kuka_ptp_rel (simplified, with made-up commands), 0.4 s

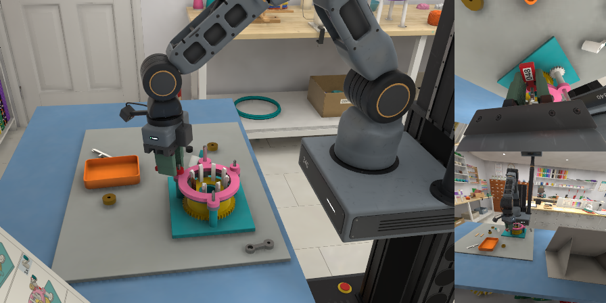R joints -6 29 101 2 53 35, 512 56 94, -5 3 -100, -51 -86 0, 21. Torso joints 510. Base. Camera 529 799 573, -15 -84 -52, -99 16 3

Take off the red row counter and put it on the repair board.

PTP_REL {A1 -0.95, A2 -4.07, A3 2.10, A4 -3.24, A5 -1.72, A6 2.25}
GRIP(0.0)
